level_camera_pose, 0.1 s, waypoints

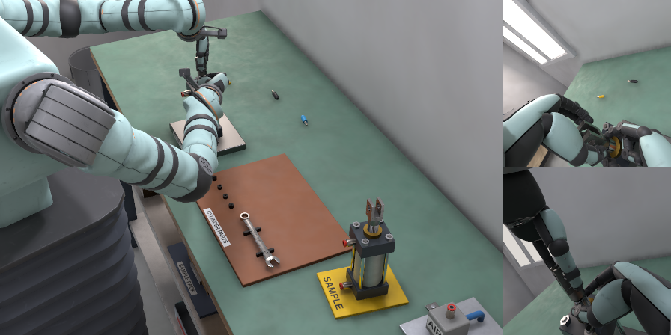R -140 882 1458, -53 31 79, 83 0 55, 6, tips 13 26 104, 13 53 105, 5 38 53. L -139 840 1463, 2 100 0, -5 0 -100, 36, tips 13 -15 105, 18 -63 106, 4 -63 105. Base. Camera 1066, -2 62 78, 100 3 0
R465720614447531579583500555006t500500500i500500500m500500500 L465710616502600500495500400036t500500500i500500500m500500500 B500500500

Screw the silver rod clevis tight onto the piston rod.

R465720615447531579583500555000t503517494i503483494 L465710616501600500494500400029t500497501i500503500m500503500
